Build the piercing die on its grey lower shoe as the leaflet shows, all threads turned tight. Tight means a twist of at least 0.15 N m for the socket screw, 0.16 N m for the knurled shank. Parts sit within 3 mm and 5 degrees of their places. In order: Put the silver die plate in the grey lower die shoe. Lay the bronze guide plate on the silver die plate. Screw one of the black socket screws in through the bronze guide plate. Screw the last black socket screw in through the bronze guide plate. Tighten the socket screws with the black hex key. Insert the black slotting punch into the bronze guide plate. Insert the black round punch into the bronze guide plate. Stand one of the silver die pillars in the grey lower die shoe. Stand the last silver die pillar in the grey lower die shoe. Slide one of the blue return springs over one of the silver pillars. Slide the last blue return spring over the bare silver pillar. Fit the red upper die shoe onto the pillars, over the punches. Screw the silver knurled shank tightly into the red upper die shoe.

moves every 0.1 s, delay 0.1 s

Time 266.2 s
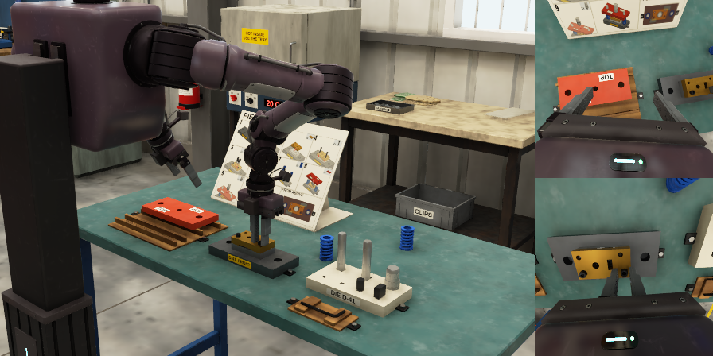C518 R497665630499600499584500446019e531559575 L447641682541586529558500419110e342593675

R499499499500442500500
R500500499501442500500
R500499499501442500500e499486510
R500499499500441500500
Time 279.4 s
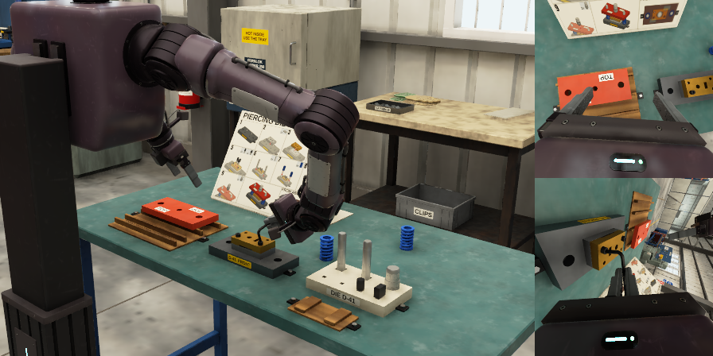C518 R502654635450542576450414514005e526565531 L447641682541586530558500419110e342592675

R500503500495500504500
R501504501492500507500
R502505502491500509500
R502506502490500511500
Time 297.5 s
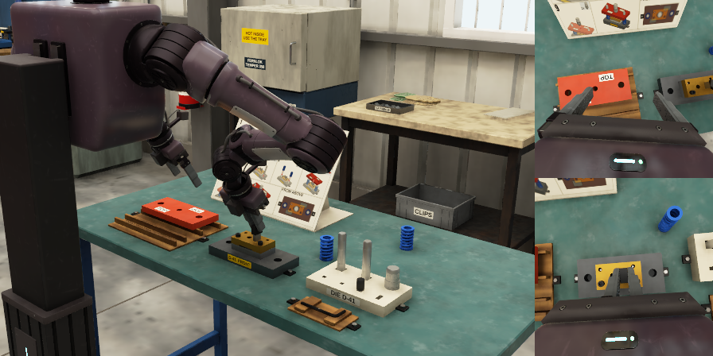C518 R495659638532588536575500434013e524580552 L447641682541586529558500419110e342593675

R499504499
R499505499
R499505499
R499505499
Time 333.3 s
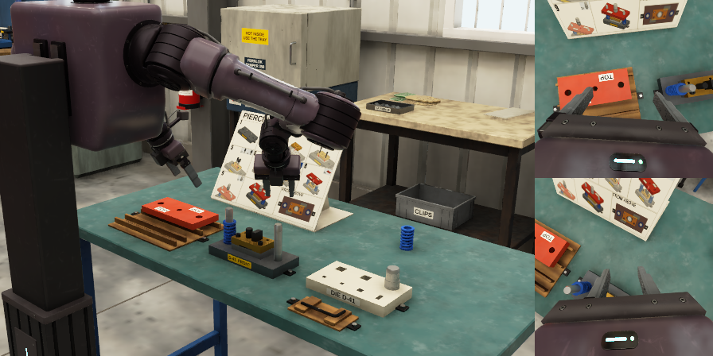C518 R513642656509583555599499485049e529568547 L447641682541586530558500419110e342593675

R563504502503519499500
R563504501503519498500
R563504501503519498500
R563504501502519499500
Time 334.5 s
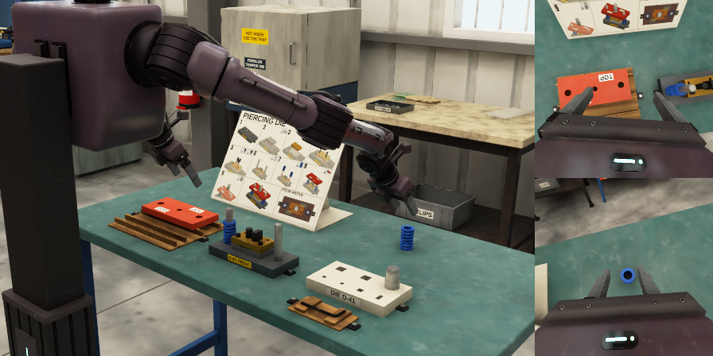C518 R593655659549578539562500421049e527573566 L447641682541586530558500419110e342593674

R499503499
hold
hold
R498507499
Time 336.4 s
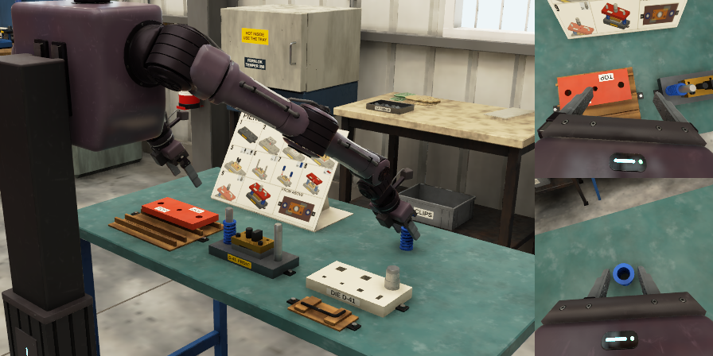C518 R594670659551577538560500420049e522580575 L447641682541586530558500419110e342593674

hold
R499498499500500500460
R499498499500500500460
R499498500501500499460
hold
R498499499500500500500
R498499498500500500466
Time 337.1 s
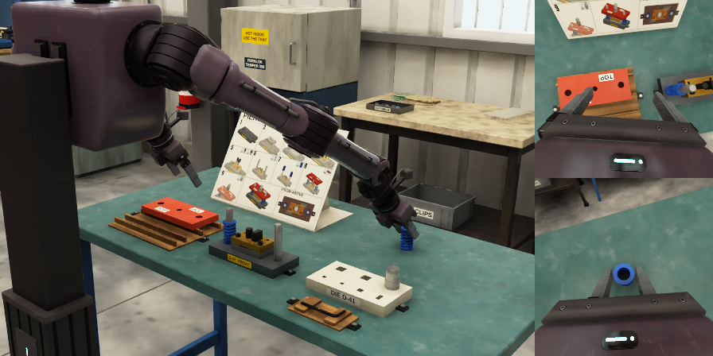C518 R594670659551577538560500420034e522580575 L447641682541586530558500419110e342593674

hold
hold
R498491499499498500500
R496478499499495500500
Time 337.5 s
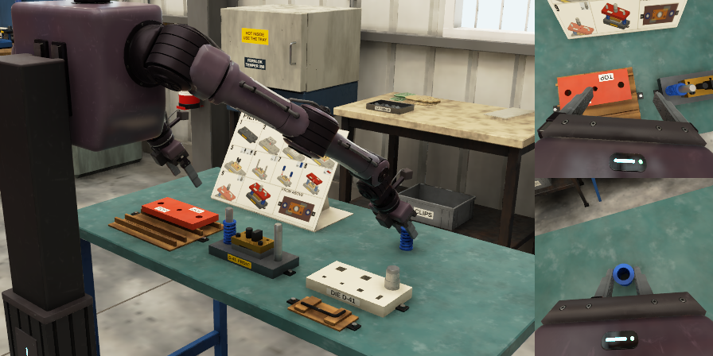C518 R594670658551577538560500420034e522579574 L447641682541586530558500419110e342593674

R490463497500490500500
R478453493501483500500
R466452489501477500500
R454458485500473501500
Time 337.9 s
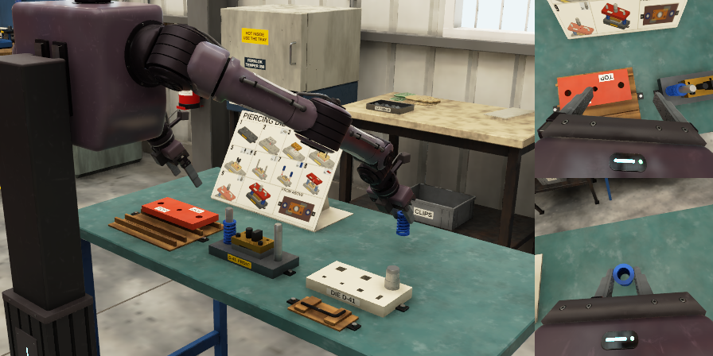C518 R590656657545577545571500430034e528573561 L447641682541586529558500419110e342593674

R446467483500470501500
R442475482500468500500
R439480481500466500500
R437483480500465500500
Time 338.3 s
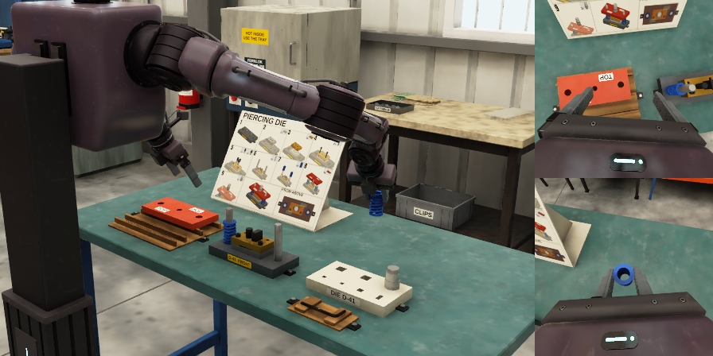C518 R565641649518577561596499473034e530560537 L447640682541586530558500419110e342593674

R436485478500465501500
R436485477500466501500
R437486476501467500500
R437488476500469500500
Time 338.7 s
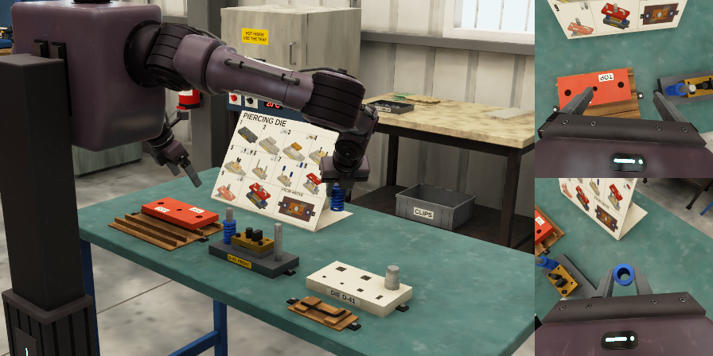C518 R541635640489577563598500517034e528555529 L447641682541586530558500419110e342593675

R438493476500472501500
R439500476500475501500
R451510480500480501500
R471518488500488500500
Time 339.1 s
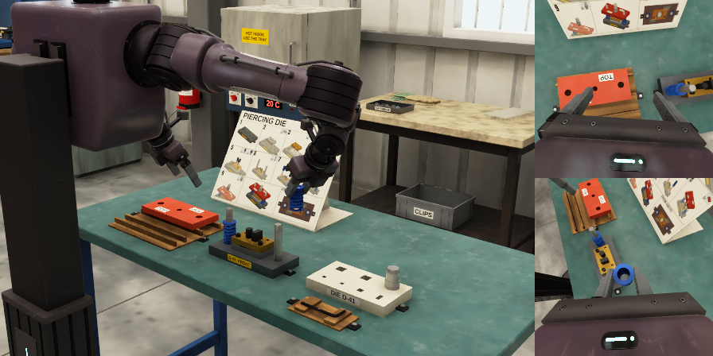C518 R514633630464577553583500556034e526551524 L447641682541586530558500419110e342593675

R487517495500494500500e503505508
R496508499e503502507
hold
hold
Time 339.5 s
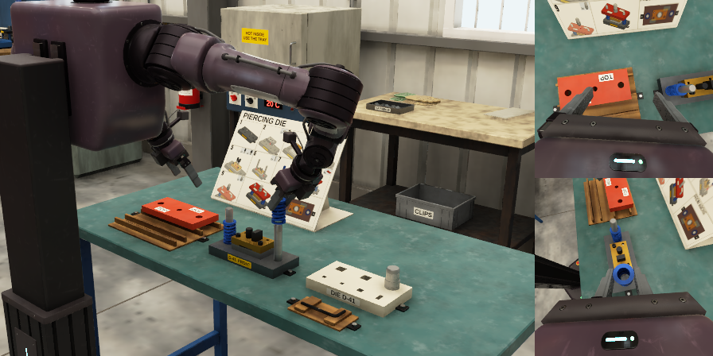C518 R507639627458577548575500566034e527553525 L447640682541586530558500419110e342592675

hold
R498503499
R498508499
R499513500
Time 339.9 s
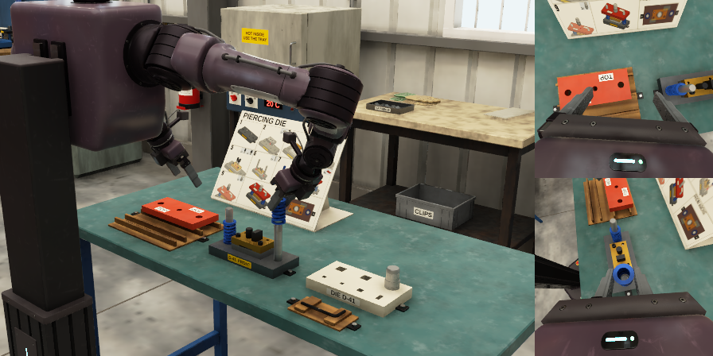C518 R507640626458577548575500566034e527553526 L447640682541586530558500419110e342593675

R499518500
R499527499
R499533499
R499534499
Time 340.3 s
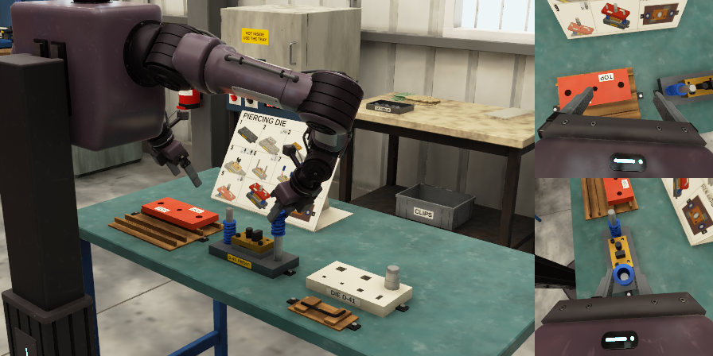C518 R507648627458577548575500566034e527557528 L447641682541586530558500419110e342593675

R499532500
R499524500
R499515499
R499506499
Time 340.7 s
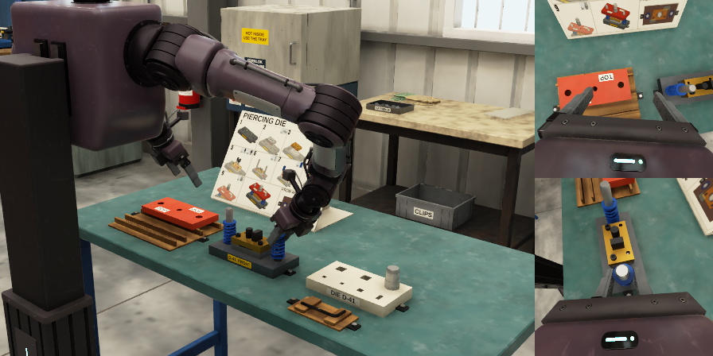C518 R507662627458577548575500566034e527563533 L447641682541586530558500419110e342593675

hold
R499500499500500500500
hold
R499500499500500500540
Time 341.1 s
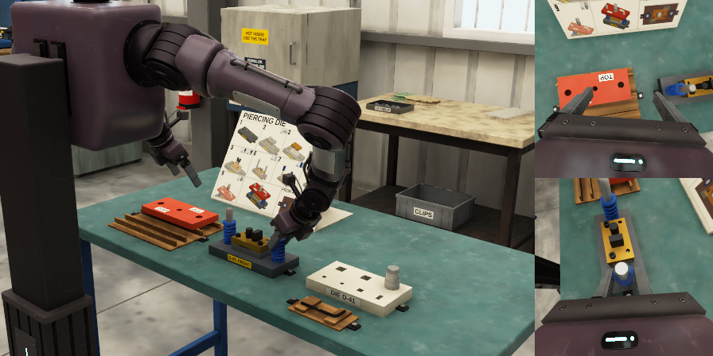C518 R507664627458577548575500566034e527564533 L447641682541586530558500419110e342592674

R499500499500500500540
R499500499500500500540
R499500499500500500540
R499500500500500500540
R499499500500500500540
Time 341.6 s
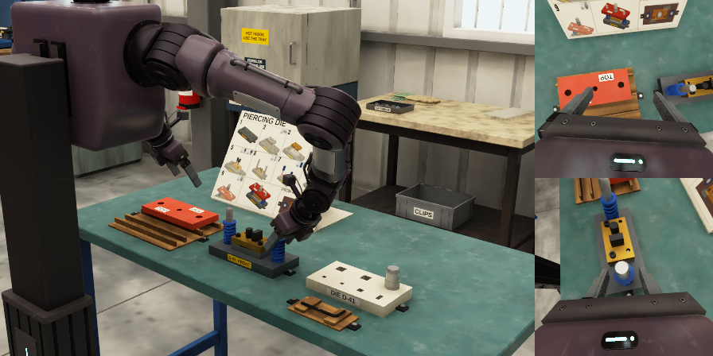C518 R507664626458577548575500566061e527564533 L447641682541586530558500419110e342593675

R499499500500500500540
R499499500500500500536
hold
hold
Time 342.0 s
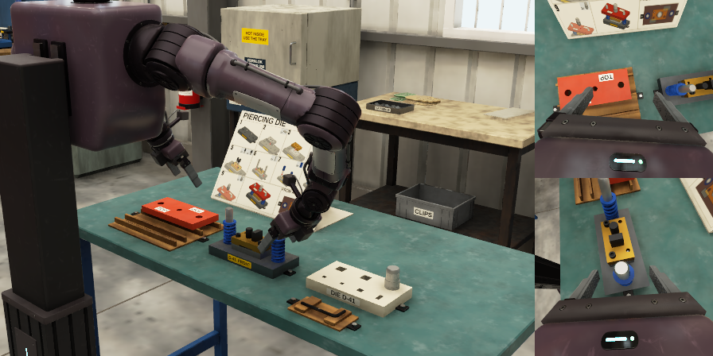C518 R507664627458577548575500566098e527564533 L447640682541586530558500419110e342593675

hold
hold
R499497499 L498500500
R499488499 L496501503500502500500
R499477500 L494502508500505501500
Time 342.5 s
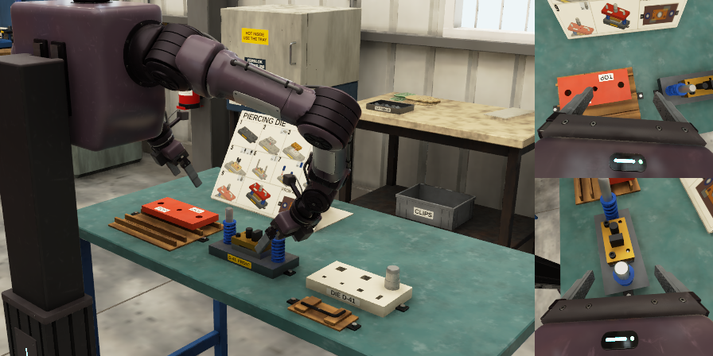C518 R507663626458577548575500566110e527563532 L447641682541586529558500418110e341592675

R498471500 L490504513500508501500
R498469501 L488505517499512500500
R494467505500499499500 L485506520499518500500
R488468512499499499500 L484507522500521500500
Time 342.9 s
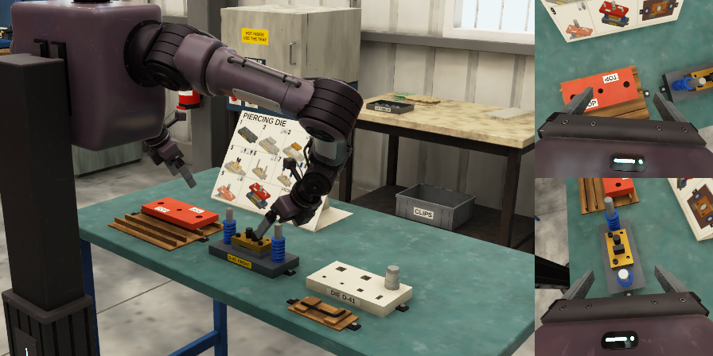C518 R507652627458577548575500566110e527559529 L443642687543587524547501412110e336586677

R476477526498499499500 L484507522500523500500
R465488539498498498500e509514535 L485507520500524500500
R460498545498497497500e509519549 L486507519500524500500
R459504546497497497500 L486508518500523501500
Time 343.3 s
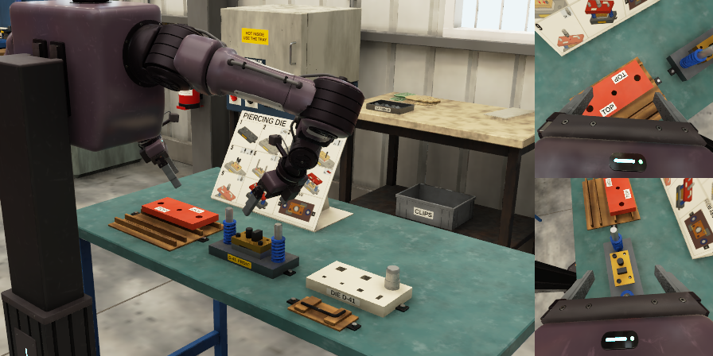C518 R497643637459579546574500567110e529560536 L437646696548587508515501401110e329575680

R459508544497497497500 L485509517500523501500
R459509544497497497500 L485509516500524500500
R459510543497497496500 L485511516500524501500
R460510543497497496500 L485514516500523501500
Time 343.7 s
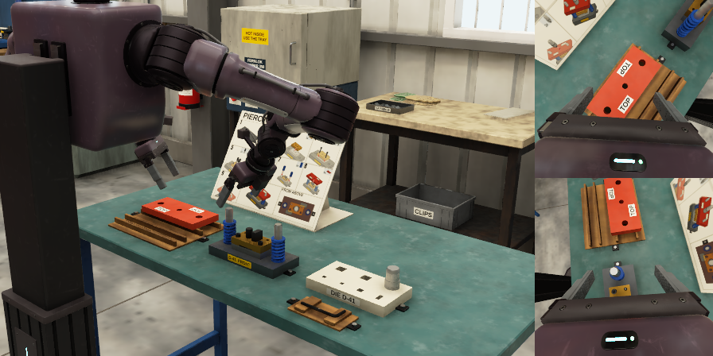C518 R479646658460583540571500571110e529569561 L431650705547588490479501402110e331573683

R460512543497497497500 L486516516500523501500
R461514543497497497500 L487519515501522501500
R463520540498498497500 L491519510501518500500e524501513
R467526535499498498500 L494518505500513500500e521492515
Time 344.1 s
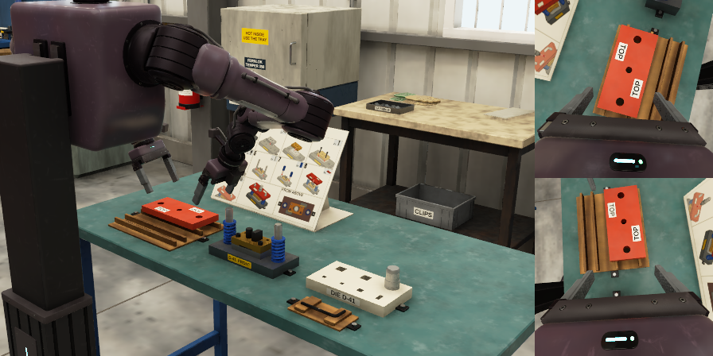C518 R459653680463587533567500574110e515576594 L424659713539588473444500417110e342575689

R477527522499498498500 L496514502500508501500e517488514
R489523510 L498509500501505501500e512489511
R497513502 L499503499e507493506
L499500498
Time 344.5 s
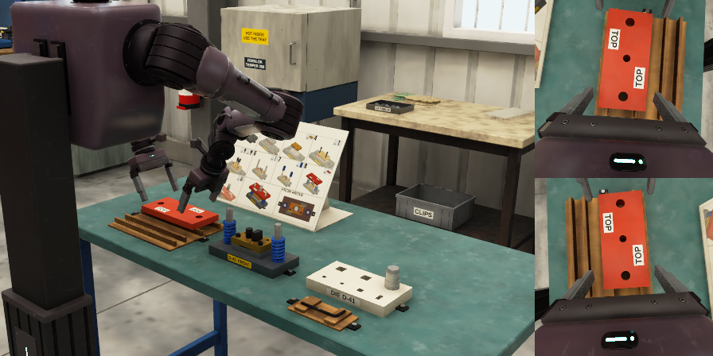C518 R451663689465588531565500576110e506579603 L422664715536588469435500424110e346571693

R500499498
hold
hold
hold
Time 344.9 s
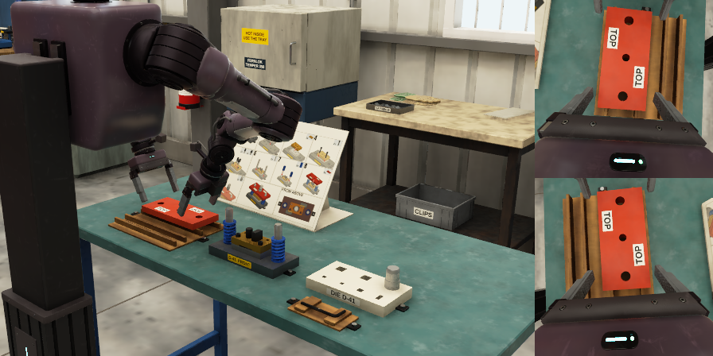C518 R451664689465588531566500576110e506579603 L422665715535588469434500424110e346570693

R501500499 L501499497
L502498497
hold
hold
